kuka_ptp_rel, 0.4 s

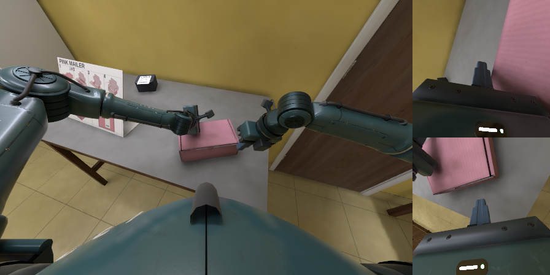R joints 70 53 -74 129 72 -74 68, 399 -118 974, 26 33 -91, 14 -94 -30, 0. L joints 94 20 -122 95 20 -49 28, 605 36 930, 81 -21 -55, -57 -9 -81, 0. Torso joints 415. Base. Head 0 48. Camera 107 0 1342, 67 0 -74, 0 -100 0

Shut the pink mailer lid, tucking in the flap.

R: PTP_REL {A1 0.02, A2 -0.06, A3 -0.05, A4 -0.04, A5 0.05, A6 -0.15, A7 -0.07}
L: PTP_REL {A1 -1.62, A2 -0.11, A3 0.07, A4 0.78, A5 -6.12, A6 -3.75, A7 1.91}
